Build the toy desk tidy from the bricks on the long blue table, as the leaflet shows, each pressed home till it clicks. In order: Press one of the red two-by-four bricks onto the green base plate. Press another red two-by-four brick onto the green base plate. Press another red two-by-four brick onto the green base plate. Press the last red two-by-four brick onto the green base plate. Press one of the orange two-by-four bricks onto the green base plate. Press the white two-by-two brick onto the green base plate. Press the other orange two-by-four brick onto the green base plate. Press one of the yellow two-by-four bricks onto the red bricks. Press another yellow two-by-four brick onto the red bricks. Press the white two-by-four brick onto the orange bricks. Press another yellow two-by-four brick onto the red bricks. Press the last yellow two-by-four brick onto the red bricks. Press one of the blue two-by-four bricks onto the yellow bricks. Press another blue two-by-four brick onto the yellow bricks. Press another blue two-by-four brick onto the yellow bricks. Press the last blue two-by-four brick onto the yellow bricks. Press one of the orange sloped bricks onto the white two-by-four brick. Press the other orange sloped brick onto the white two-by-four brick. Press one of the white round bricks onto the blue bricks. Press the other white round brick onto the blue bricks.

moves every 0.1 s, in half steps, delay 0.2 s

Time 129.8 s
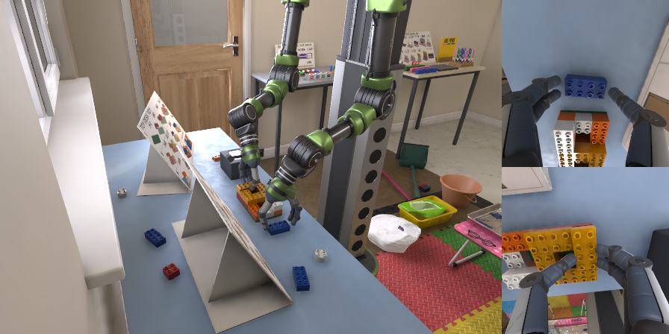C528 R502649501498600503458496591026t500479645i512522646m488522646e535579591 L524656455501600500408501462067t500541645i512458647m488457647e603580519

R499516503502500499500 Li500505500
R499518503501500497500 Lt500501500i500500499m500505500
R499520503t500515495i500486495m500486496 Lt500494499i500505499m500504499
R499514503497500497500t500505499i500495499m500495499 Lt500484497i500511498m500510498
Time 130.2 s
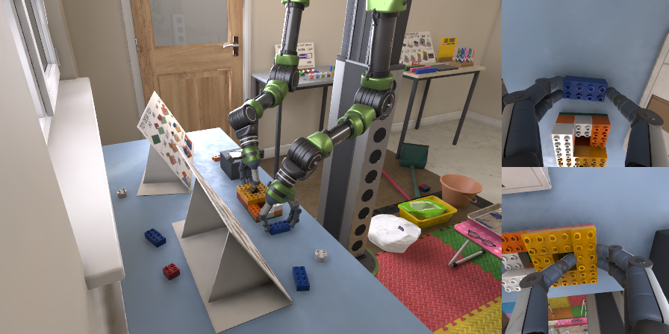C528 R502651501498600504458496591025t500480645i512522646m488522646e535579591 L525657455500600500408500462061t500538646i512461647m488460647e603580518

R499502504492500496500t500499500i500500501m500501500 Lt500475494i500518498m500516497
R498498505t500497500i500501500m500502500 Lt500476494i500518497m500518497
R499490504495498498500t500499500m500501500 Lt500476494i500520497m500519497
R501470502t500499500i500502500m500501500
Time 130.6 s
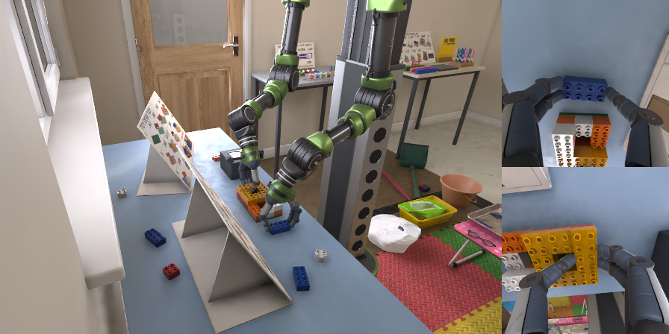C528 R502651501500600501458499591029t500478645i512524647m488524646e535579591 L524657455500600500408500462058t500536645i512461646m488461647e603580518

R501454497496500499500t500498500i500503500m500502500
R498462475488500496500
R495484453478500491500t500497500
R493504454480500490500t500497500
